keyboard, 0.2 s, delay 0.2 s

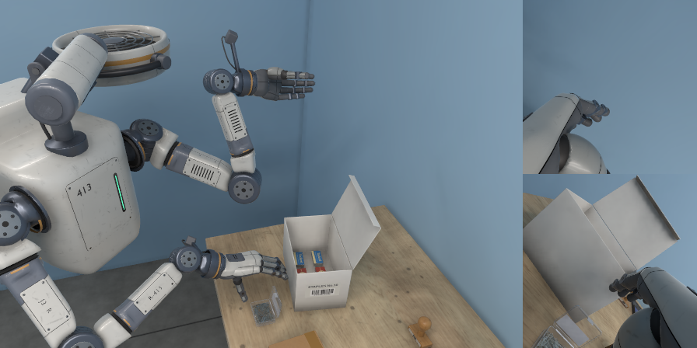R -3 780 656, 46 89 -7, 82 -39 41, 95, tips 15 -7 124, 21 102 125, 4 104 125, -12 104 122, -28 103 103. L 111 347 929, 98 -8 -20, -21 -40 -89, 96, tips 15 12 123, 21 -106 124, 4 -106 125, -13 -107 122, -28 -104 102. Camera 891, 0 56 83, 100 0 0

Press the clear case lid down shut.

R> d4 f26 w1 little 1 0 0
